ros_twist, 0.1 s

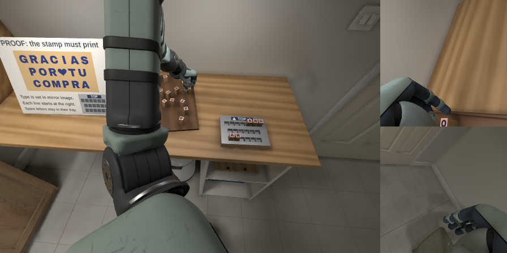R 398 -339 203, 0 0 -100, 94 -35 0, 81, tips 13 -10 103, 18 89 104, 3 90 105, -11 90 102. L 382 531 88, 0 0 -100, -95 -33 0, 12, tips 12 -22 104, 12 -57 106, 6 -36 63, -8 -33 55. Base. Head 58 54. Camera 91 62 581, 31 49 -81, 85 -53 0

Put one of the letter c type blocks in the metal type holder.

right_twist: {linear: {x: 0.000, y: 0.000, z: 0.000}, angular: {x: 0.00, y: 0.00, z: 0.00}}
right_gripper: {position: 0.081}
right_thumb: {thumb_x: 0.000, thumb_y: 0.000, thumb_z: 0.000}
right_index: {index_x: 0.000, index_y: 0.000, index_z: 0.000}
right_middle: {middle_x: 0.000, middle_y: 0.000, middle_z: 0.000}
right_ring: {ring_x: 0.000, ring_y: 0.000, ring_z: 0.000}
left_twist: {linear: {x: -0.171, y: 0.160, z: -0.030}, angular: {x: 0.00, y: 0.00, z: -0.07}}
left_gripper: {position: 0.012}
left_thumb: {thumb_x: 0.000, thumb_y: 0.000, thumb_z: 0.000}
left_index: {index_x: 0.000, index_y: 0.000, index_z: 0.000}
left_middle: {middle_x: 0.000, middle_y: 0.000, middle_z: 0.000}
left_ring: {ring_x: 0.000, ring_y: 0.000, ring_z: 0.000}
cmd_vel: {linear: {x: 0.000, y: 0.000}, angular: {z: 0.00}}
head: {pan: 0.00, tilt: 0.00}
